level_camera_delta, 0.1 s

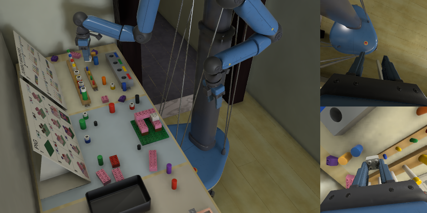R -400 977 1509, 0 100 0, 2 0 -100, 30. L 251 968 1117, 16 98 10, 54 0 -84, 46. Base. Camera 1056, 0 67 75, 100 0 0

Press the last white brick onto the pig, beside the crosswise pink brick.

R506483451502482498470 L500500500 B500500500
